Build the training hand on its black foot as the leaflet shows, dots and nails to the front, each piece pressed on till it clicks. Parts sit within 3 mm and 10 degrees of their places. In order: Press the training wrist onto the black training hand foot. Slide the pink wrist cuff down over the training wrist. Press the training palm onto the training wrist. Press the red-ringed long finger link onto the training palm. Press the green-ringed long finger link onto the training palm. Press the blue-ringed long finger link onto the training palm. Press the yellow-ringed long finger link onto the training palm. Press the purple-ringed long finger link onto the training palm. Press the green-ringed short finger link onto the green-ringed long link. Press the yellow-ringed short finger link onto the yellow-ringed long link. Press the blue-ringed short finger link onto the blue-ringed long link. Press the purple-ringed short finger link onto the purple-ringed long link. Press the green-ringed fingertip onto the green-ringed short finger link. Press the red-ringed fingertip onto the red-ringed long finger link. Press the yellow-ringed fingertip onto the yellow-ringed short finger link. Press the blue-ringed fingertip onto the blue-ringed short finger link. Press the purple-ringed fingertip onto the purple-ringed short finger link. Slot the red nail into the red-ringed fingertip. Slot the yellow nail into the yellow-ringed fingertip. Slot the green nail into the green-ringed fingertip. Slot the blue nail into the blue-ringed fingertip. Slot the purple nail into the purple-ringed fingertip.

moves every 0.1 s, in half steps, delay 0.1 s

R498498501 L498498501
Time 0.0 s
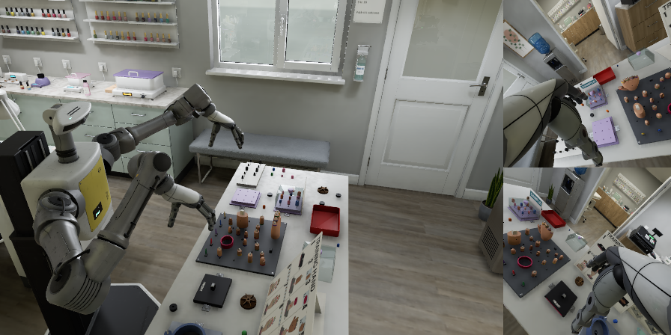C529 R454666461500600500600500502104t509490633i525612635m507613635r489613631e403653387 L473656576500600500400500497104t509510633i525388635m507387635r489387631e414648647

R498496501 L498496501
R498490501e502494501 L498490501e501494498
R498482501e502484501 L496482501e502484499
R496472501e502476501 L496472501e502476499
R496464501e502468501 L496464501e502468499
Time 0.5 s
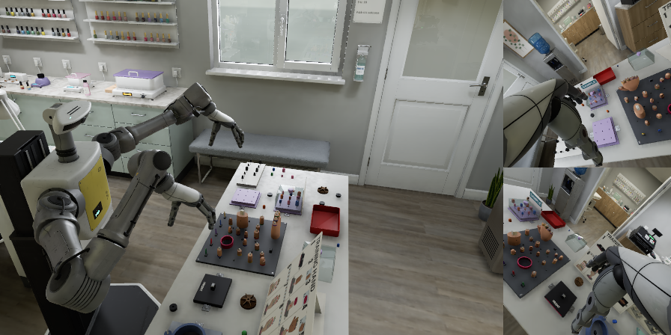C529 R454664461500600500600500502104t509490633i525612635m507613635r489613631e403650387 L473653576500600500400500497104t509510633i525388635m507387635r489387631e414645647

R496456501e502462501 L498458501e501462498
R498448501e505456505 L498448501e503456495
R498452501e505460503 L498450501e503460495
R498456501e505464503 L498454501e503464497
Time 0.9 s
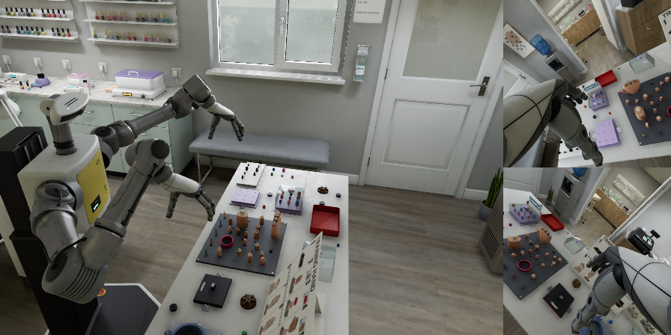C529 R454655461500600500600500503104t509490633i525612635m507613635r489613631e403641387 L473644576500600500400500497104t509510633i525388635m507387635r489387631e414636647

R498460501e504464501 L498460501e503464497
R498456501e502458501 L496456501e502460499
R496454501e502456501 L496454501e502458499
R496452501e502456501 L496454501e502456499
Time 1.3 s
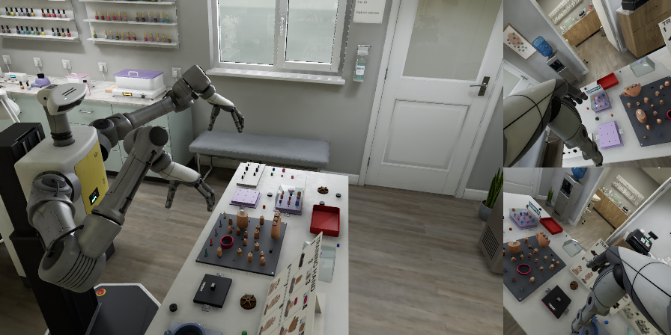C529 R454647461500600500600500503104t509490633i525612635m507613635r489613631e403635387 L473637576500600500400500498104t509510633i525388635m507387635r489387631e414630647

R498452501e502456501 L498454501e502456499
R498452501e502456501 L498454501e501456498
R498456501e503460503 L498454501e503460497
R496458501e505464503 L496456501e503462497
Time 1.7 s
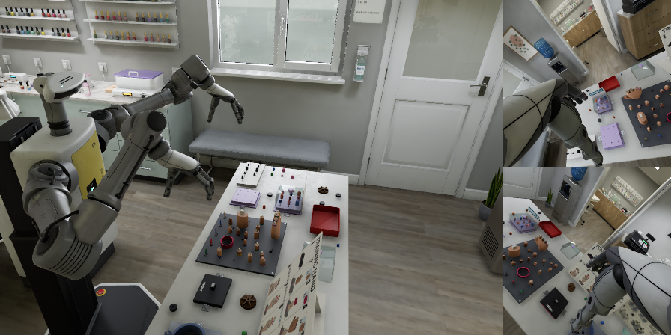C529 R454636461500600500600500502104t509490633i525612635m507613635r489613631e403623387 L473626576500600500400500498104t509510633i525388635m507387635r489387631e414618647

R496458501e502462501 L496458501e502462499
R498458501e502460501 L498460501e502462499
R498454501e502458501 L498456501e501460498
R498458501e503462503 L498458501e503462497
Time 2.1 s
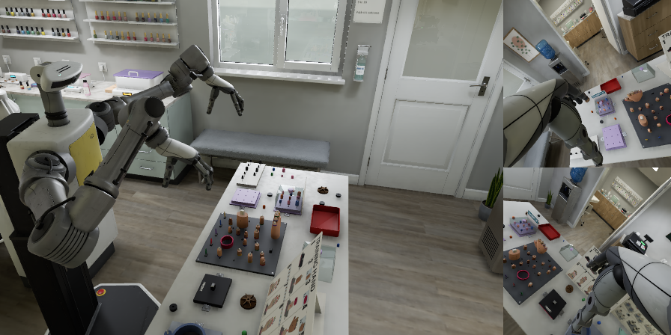C529 R454629461500600500600500502104t509490633i525612635m507613635r489613631e403616387 L473619576500600500400500498104t509510633i525388635m507387635r489387631e414612647

R496460501e502464501 L496460501e501464498
R496464501e504468501 L496464501e502468499
R496460501e504464501 L496458501e504464499
R499454502e502458501 L498454501e504458499
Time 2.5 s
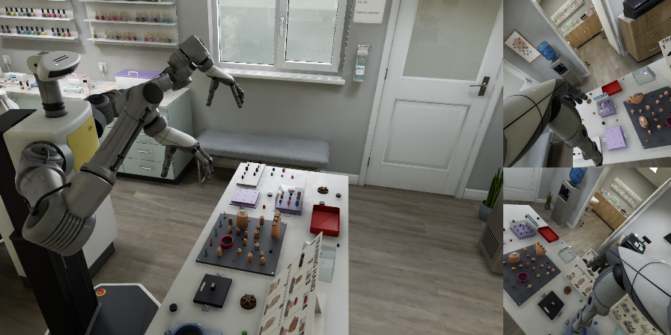C529 R454621461500600500600500502104t509490633i525612635m507613635r489613631e403608387 L473611576500600500400500497104t509510633i525388635m507387635r489387631e414603647

R498452501e502456501 L498452501e501456498
R498456501e502462501 L496458501e501460498
R496462501e502466501 L496462501e502466499
R496462501e504464501 L496462501e504466499
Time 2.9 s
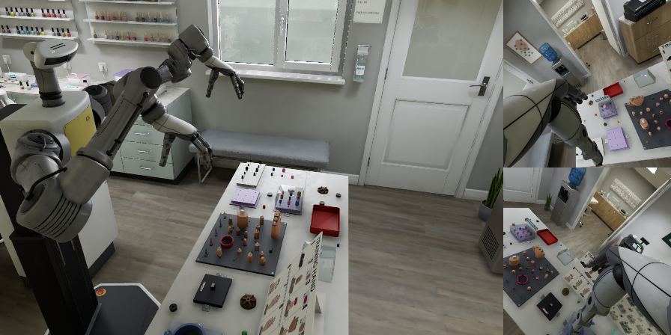C529 R454611461500600500600500503104t509490633i525612635m507613635r489613631e403598387 L473601576500600500400500497104t509510633i525388635m507387635r489387631e414593647

R498458501e502460501 L498456501e504460499
R498450501e505456503 L498450501e503454497
R496450501e503454503 L496450501e501454498
R496456501e502460501 L496458501e501462498
